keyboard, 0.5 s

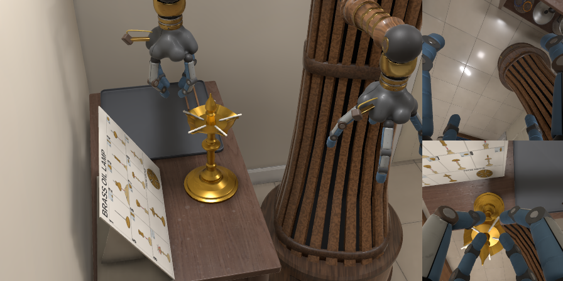R -102 792 1188, 0 100 -1, 67 1 74, 40, tips 0 -30 178, 30 0 179, 0 30 179, -29 0 179. L 403 845 1007, 0 100 0, -99 0 15, 195, tips 0 110 179, 110 0 179, 0 -110 179, -110 0 179. Base. Camera 1134, 0 63 77, 100 0 0

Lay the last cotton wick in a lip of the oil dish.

R> d19 r12 w124 e12
